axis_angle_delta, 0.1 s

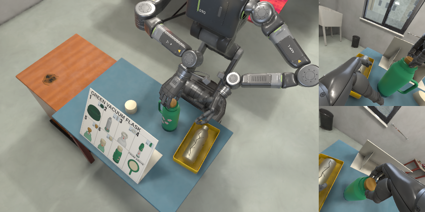R 516 115 970, 2 1 -100, 98 -18 2, 39, tips 15 20 124, 21 75 126, 4 74 125, -13 66 122, -28 68 110. L 438 208 885, 52 -63 -57, -77 -63 0, 96, tips 15 13 123, 23 -104 125, 6 -106 125, -10 -40 66, -22 -40 59. Base. Camera 1032 419 1926, -42 -30 -86, -62 79 2

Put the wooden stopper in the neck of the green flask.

right position: -0.1 -0.1 0.2; rotation: -0.03 0.95 0.30 0.2; gripper: 5.7; thumb: 0.0 -1.1 -0.1; index: 0.0 0.9 -0.1; middle: 0.0 1.3 0.0; ring: 0.0 1.4 0.0; little: 0.0 1.5 0.0
left position: 0.0 0.0 0.0; thumb: 0.0 0.0 0.0; index: 0.0 -0.2 -0.1; middle: 0.0 0.0 0.0; ring: 0.0 0.0 0.0; little: 0.0 0.0 0.0
base: 0.0 0.0 0.0
